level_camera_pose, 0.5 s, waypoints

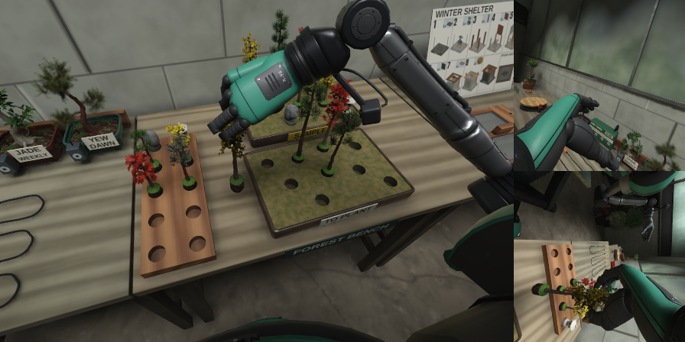R -33 269 322, -45 77 46, -72 -1 -70, 39, tips 15 19 124, 24 73 125, 6 73 125, -10 42 56, -22 42 51. L -553 123 27, 2 43 90, 90 40 -20, 96, tips 15 12 123, 21 -106 124, 4 -106 125, -13 -107 122, -28 -104 102. Base. Head -17 48. Camera 1382, 1 78 63, 100 -1 0
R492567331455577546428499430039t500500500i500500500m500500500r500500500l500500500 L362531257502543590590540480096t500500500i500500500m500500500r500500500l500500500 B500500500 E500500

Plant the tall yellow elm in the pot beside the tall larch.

R506567352485577562403500477025t501512498i499494499m500494498r500500501
